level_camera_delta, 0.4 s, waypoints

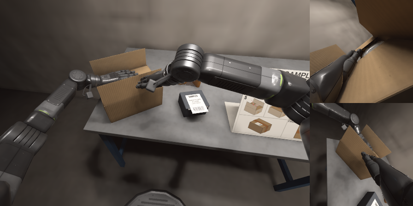R 6 400 360, 3 100 -2, -64 3 77, 28, tips 55 104 74, 26 141 101, 5 153 102, -17 142 101, -40 123 85. L -167 527 534, 43 88 21, -79 48 -38, 29, tips 56 -104 74, 27 -143 97, 5 -153 103, -17 -145 98, -40 -123 85. Base. Head 5 47. Camera 598, 0 77 64, 100 0 0

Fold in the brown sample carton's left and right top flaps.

R495502510500500500501t501500500i500502497m499500500r500503495l500500500 L499502500500500501501t500500500i500500500m500499497r499499499l500500500 B500500500
